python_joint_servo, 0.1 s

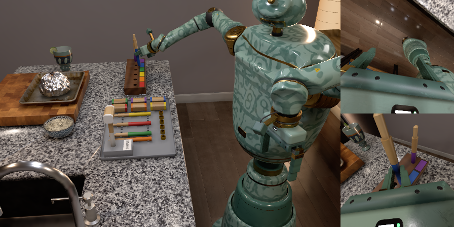R joints 72 103 -94 90 31 -47 110, 346 -805 140, 44 -77 -47, -86 -50 1, 17. L joints 18 135 -13 127 153 -82 42, 297 402 273, 0 0 -100, 0 -100 0, 110. Torso joints 385. Base. Camera 776 964 837, -28 -81 -52, -94 34 -2
right.servo_j([1.255, 1.798, -1.645, 1.570, 0.536, -0.819, 1.926])
right.gripper.move(0.017)
left.servo_j([0.319, 2.359, -0.234, 2.213, 2.667, -1.426, 0.725])
left.gripper.move(0.110)
torso.move(0.385)
base.move(0.000, 0.000, 0.000)

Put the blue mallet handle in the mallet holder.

right.servo_j([1.261, 1.806, -1.677, 1.559, 0.460, -0.806, 2.009])
right.gripper.move(0.000)
left.servo_j([0.317, 2.358, -0.233, 2.212, 2.666, -1.426, 0.725])
